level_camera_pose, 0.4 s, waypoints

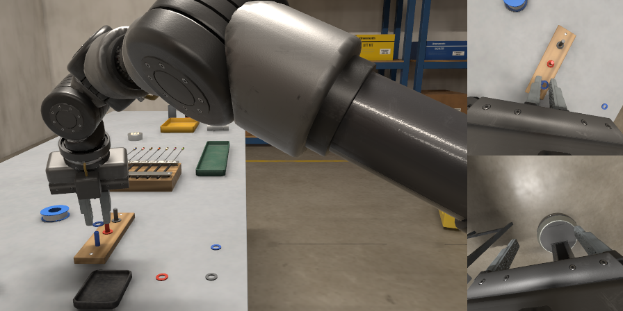R 501 191 561, 0 100 0, 100 0 -2, 110. L -226 261 607, -8 93 36, 97 0 23, 16. Camera 1175, 0 26 97, 100 1 0
R625548390500600500600500498110 L443565402492593536597500523016

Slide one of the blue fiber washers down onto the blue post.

L442567401491593536597500524000
